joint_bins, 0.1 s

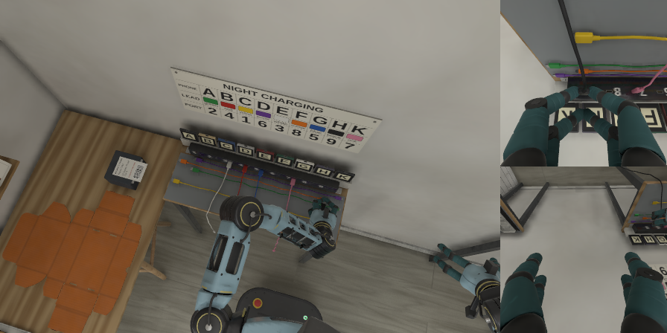R joints 27 76 22 132 -91 109 128, 391 -350 1229, 57 0 -82, 0 100 0, 112, tips 19 -66 131, 19 66 131, -19 66 131, -19 -66 131. L joints 100 6 -127 104 38 -69 32, 522 -4 931, 75 0 -66, 0 100 0, 9, tips 18 13 131, 19 -13 130, -19 -5 130, -19 5 130. Torso joints 741. Base. Camera 150 156 2227, 32 9 -94, 27 -96 0

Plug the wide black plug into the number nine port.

129 129 127 128 129 127 128 255 128 128 128 128 128 128 128 128 128 128 128 128 123 128 128 123 122 126 128 0 128 128 128 128 128 128 128 128 128 128 128 128 127 128 128 128
